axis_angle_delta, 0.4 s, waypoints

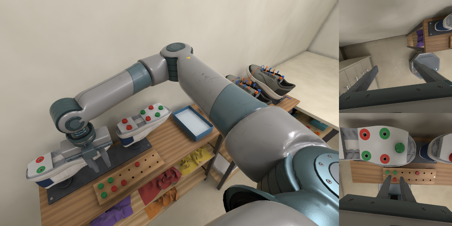R 480 15 132, 0 0 -100, -8 -100 0, 31. L 427 534 295, 0 0 -100, 0 -100 0, 128. Base. Head -33 44. Camera 124 -42 653, 60 -40 -69, -55 -83 0

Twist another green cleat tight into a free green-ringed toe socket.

right position: -0.4 0.3 -8.8; rotation: 0.00 0.02 1.00 21.2
left position: 0.0 0.0 0.0; rotation: 0.97 -0.23 0.11 0.1
base: 0.0 0.0 0.0
